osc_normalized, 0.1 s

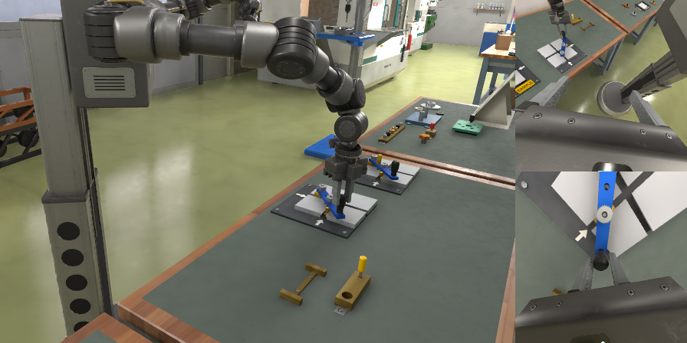R 633 -260 91, 0 0 -100, 95 32 0, 30. L 448 276 409, -15 -76 -63, -98 19 1, 110. Base. Camera 202 -1234 610, 18 90 -40, 98 -18 4

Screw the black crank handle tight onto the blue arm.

[0.000, 0.000, 0.000, 0.000, 0.000, 0.000, 0.46, 0.000, 0.000, 0.000, 0.000, 0.000, 0.000, -1.00, 0.000, 0.000, 0.000]
